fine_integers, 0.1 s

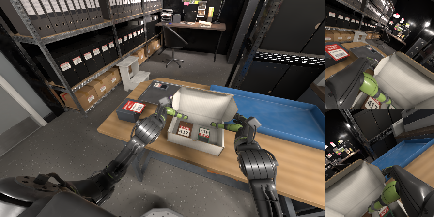R 509 -96 161, 66 62 -42, 69 -72 0, 96, tips 15 -12 123, 21 107 124, 4 107 125, -13 107 122, -28 104 102. L 506 104 164, 66 -62 -43, -68 -73 0, 96, tips 15 12 123, 21 -106 124, 4 -106 125, -12 -107 122, -28 -104 102. Base. Head 20 43. Camera 97 29 548, 69 25 -68, 34 -94 0
50941,-9580,16147,-21895,-8780,-14005,9600,1497,-1201,12306,2121,10701,12367,402,10661,12524,-1255,10670,12162,-2816,10437,10222,50624,10431,16358,22027,-8634,13911,9600,1504,1216,12293,2108,-10639,12393,375,-10601,12550,-1235,-10661,12187,-2793,-10442,10209,0,0,0,3508,7513

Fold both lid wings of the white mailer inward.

50022,-8267,16640,-20849,-10095,-13328,9600,1492,-1200,12307,2127,10106,12576,393,10631,12533,-1256,10666,12164,-2816,10434,10224,49712,9121,16851,20991,-9963,13238,9600,1506,1218,12347,2115,-10023,12582,454,-10576,12508,-1239,-10644,12192,-2789,-10472,10253,16,-9,-2,3494,7512
